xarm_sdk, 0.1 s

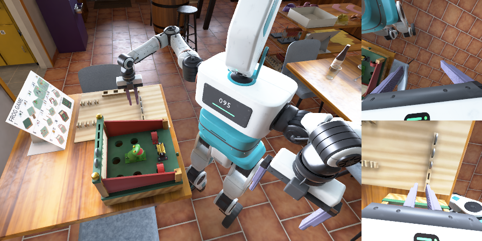R 208 -529 169, 0 1 -100, -85 53 1, 27. L 319 304 419, 0 0 -100, 0 100 0, 128. Base. Camera 647 256 939, -50 -47 -73, -70 71 2
right.set_servo_cartesian([208.2, -529.0, 168.9, 179.7, 0.3, -122.1])
right.set_gripper_position(178)
left.set_servo_cartesian([318.9, 303.6, 418.6, -180.0, 0.0, 180.0])
left.set_gripper_position(850)
base.move(0.0, 0.0, 0.0)

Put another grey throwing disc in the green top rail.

right.set_servo_cartesian([171.8, -550.9, 140.9, 180.0, 0.0, -122.1])
left.set_servo_cartesian([319.1, 303.9, 418.7, -180.0, 0.0, 180.0])
